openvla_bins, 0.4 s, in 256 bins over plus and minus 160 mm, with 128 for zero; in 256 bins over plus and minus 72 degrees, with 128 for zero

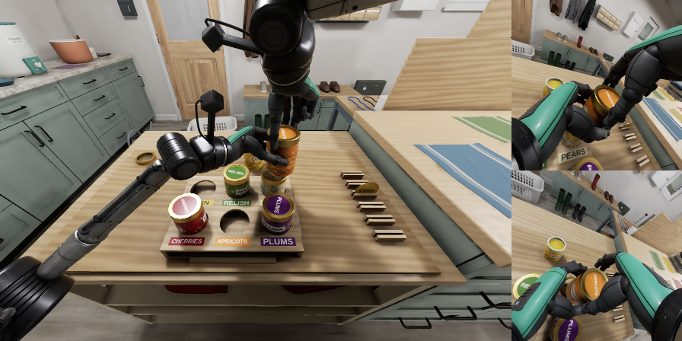R 59 -83 372, 1 74 67, 45 -60 66, 81, tips 15 -1 125, 24 95 126, 6 95 126, -10 40 65, -22 40 58. L 58 -45 401, 91 30 28, 0 68 -74, 65, tips 15 -9 125, 21 -89 125, 4 -90 125, -13 -88 121, -28 -103 103. Base. Head 0 30. Camera 435, 0 -75 -66

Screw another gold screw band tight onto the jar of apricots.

129 129 127 128 68 74 217 128 128 128 128 128 128 129 128 128 128 128 128 128 128 128 128 128 128 128 128 128 135 128 128 128 128 128 128 128 128 128 128 128 128 128 128 128 128 128 128 128 128
